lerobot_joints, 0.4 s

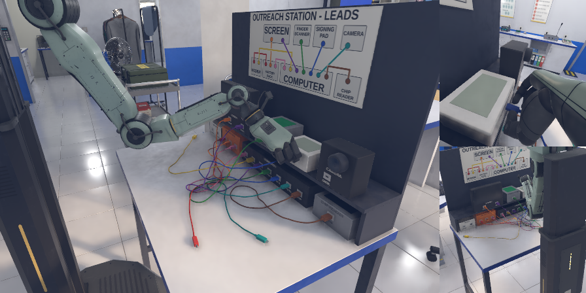R joints 18 21 92 -27 -76 74, 692 -280 149, 45 1 -89, 6 -100 2, 8, tips 21 37 128, 24 76 131, 8 53 83, -14 50 73. Torso joints 691. Camera 172 -937 566, 35 84 -42, 92 -39 -1
{"j1.pos": 18.4, "j2.pos": 21.2, "j3.pos": 92.4, "j4.pos": -26.7, "j5.pos": -76.3, "j6.pos": 74.3, "grip.pos": 7, "thumb_x.pos": 21.4, "thumb_y.pos": 37.3, "thumb_z.pos": 128.5, "index_x.pos": 23.6, "index_y.pos": 75.6, "index_z.pos": 130.6, "middle_x.pos": 7.9, "middle_y.pos": 53.0, "middle_z.pos": 82.8, "ring_x.pos": -14.1, "ring_y.pos": 50.2, "ring_z.pos": 73.4, "t1.pos": 691.4}

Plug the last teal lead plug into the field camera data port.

{"j1.pos": 18.8, "j2.pos": 20.6, "j3.pos": 97.2, "j4.pos": -27.4, "j5.pos": -80.7, "j6.pos": 74.0, "grip.pos": 6, "thumb_x.pos": 22.4, "thumb_y.pos": 38.0, "thumb_z.pos": 128.5, "index_x.pos": 23.5, "index_y.pos": 75.4, "index_z.pos": 130.5, "middle_x.pos": 7.9, "middle_y.pos": 52.4, "middle_z.pos": 88.8, "ring_x.pos": -13.1, "ring_y.pos": 48.6, "ring_z.pos": 79.0, "t1.pos": 691.3}
